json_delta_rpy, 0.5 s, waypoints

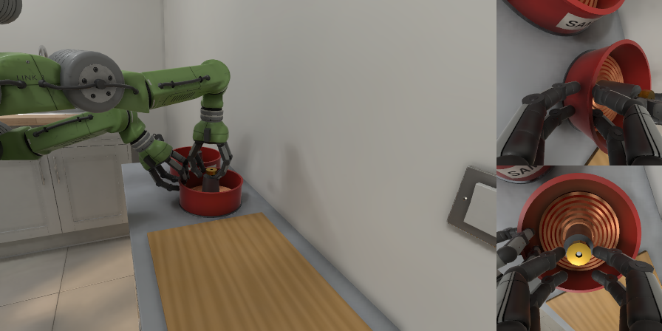R 553 121 984, 0 0 -100, 90 -43 0, 35, tips 19 -25 146, 18 25 147, -18 25 147, -18 -25 146. L 479 179 933, 62 2 -78, 73 -37 57, 4, tips 18 14 146, 18 -6 145, -18 -13 145, -18 6 146. Base. Camera 398 -603 1293, 32 88 -36, 94 -32 7

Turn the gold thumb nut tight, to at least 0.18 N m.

{"right": {"position": {"x": -6.6, "y": 7.3, "z": -0.8}, "rotation": {"roll": -0.2, "pitch": -0.3, "yaw": -31.8}, "grip": 0.07, "thumb": {"thumb_x": -0.5, "thumb_y": 33.3, "thumb_z": -15.8}, "index": {"index_x": 0.0, "index_y": -46.0, "index_z": -26.3}, "middle": {"middle_x": 0.0, "middle_y": -45.5, "middle_z": -25.3}, "ring": {"ring_x": 0.0, "ring_y": 44.1, "ring_z": -24.2}}, "left": {"position": {"x": -0.1, "y": -0.3, "z": 0.7}, "rotation": {"roll": -0.4, "pitch": -0.7, "yaw": 0.0}, "grip": 0.00, "thumb": {"thumb_x": 1.0, "thumb_y": -12.6, "thumb_z": -5.2}, "index": {"index_x": 0.0, "index_y": 22.5, "index_z": -13.6}, "middle": {"middle_x": 0.0, "middle_y": 21.1, "middle_z": -9.9}, "ring": {"ring_x": 0.0, "ring_y": -17.2, "ring_z": -9.1}}, "base": {"forward": 0.0, "left": 0.1, "turn_left": 0.0}}
